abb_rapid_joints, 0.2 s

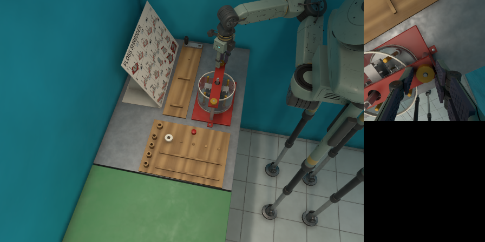R joints 93 112 -74 120 -63 92 58, 570 -175 956, 0 0 -100, -47 -89 0, 37. Torso joints 608. Base. Camera 535 832 2009, 11 -52 -84, -98 -21 0
MoveAbsJ [92.7,112.3,-73.8,119.6,-62.8,92.0,58.3], vmax, fine, tool0;
g_MoveTo 36.8;
Set_torso [608.2];
Set_base [0.0,0.0,0.0];

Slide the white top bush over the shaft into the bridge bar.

MoveAbsJ [92.6,112.6,-73.6,119.2,-62.4,92.3,58.1], vmax, fine, tool0;
g_MoveTo 42.7;
Set_base [0.1,-0.1,0.0];
